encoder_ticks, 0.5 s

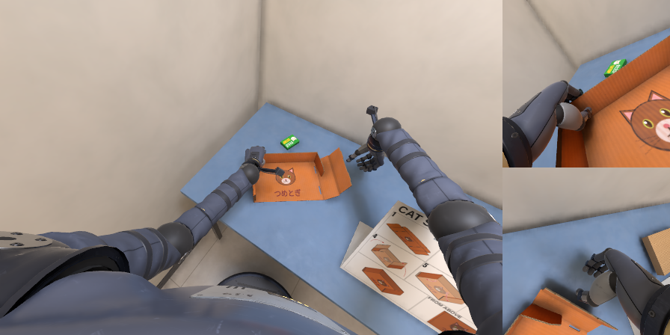R joints 50 23 -50 47 36 -73 94, 655 -282 97, 0 43 -90, 28 -87 -41, 38, tips 15 20 124, 21 73 125, 4 73 126, -12 74 122, -27 76 110. L joints 19 0 -28 59 -34 -30 62, 627 76 26, 33 -10 -94, -94 -12 -32, 0, tips 19 -49 119, 22 -59 124, 4 -57 124, -12 -56 122, -28 -57 109. Torso joints 853. Base. Head 12 57. Camera 116 14 771, 53 11 -84, 21 -98 0
2616,2310,1482,2583,2463,1220,3113,38,15,20,124,21,73,125,4,73,126,-12,74,122,-27,76,110,2263,2052,1727,2724,1665,1708,2759,0,19,-49,119,22,-59,124,4,-57,124,-12,-56,122,-28,-57,109,853,0,0,2048,2184,2700

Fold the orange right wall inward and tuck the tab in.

2596,2302,1481,2608,2450,1214,3152,38,15,20,124,20,73,125,4,72,126,-13,74,122,-27,76,110,2266,2049,1731,2712,1658,1710,2764,0,12,-65,110,20,-36,112,5,-46,118,-12,-53,121,-27,-57,109,853,0,0,2048,2184,2700
